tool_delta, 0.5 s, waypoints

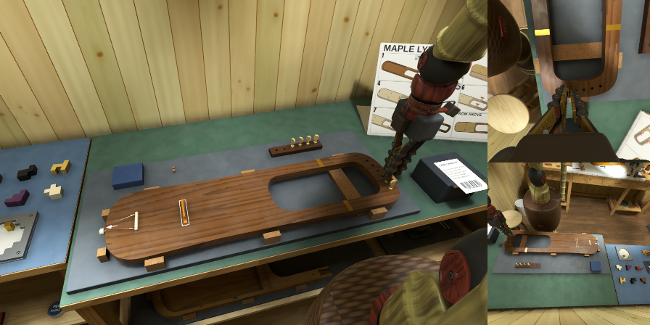R 383 516 537, -1 100 0, -23 0 97, 8. Camera 622, 0 68 73, 100 0 0

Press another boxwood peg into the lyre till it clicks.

R594612488501499569505
